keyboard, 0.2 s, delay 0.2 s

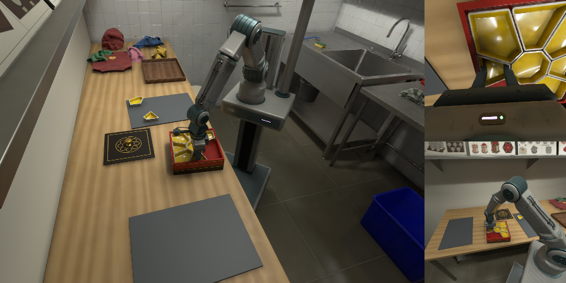R -20 740 769, 0 100 1, -20 -1 98, 37. Base. Camera 802, 4 64 76, 100 -6 0

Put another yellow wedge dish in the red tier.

> x13
